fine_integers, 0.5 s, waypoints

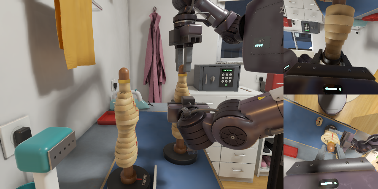R 478 -29 322, 0 0 -100, -8 100 0, 34. L 470 -38 202, -35 -94 0, 94 -35 0, 55. Base. Camera 731 435 350, -23 -95 -21, -97 24 -2
47807,-2922,32206,-1304,31359,14,3378,46991,-3833,20226,14635,10151,-14693,5487,0,0,0

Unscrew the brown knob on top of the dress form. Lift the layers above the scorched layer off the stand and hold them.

47892,-2967,32198,-1308,31407,20,0,46995,-3809,20157,14642,10163,-14698,4518,-1,-8,-1
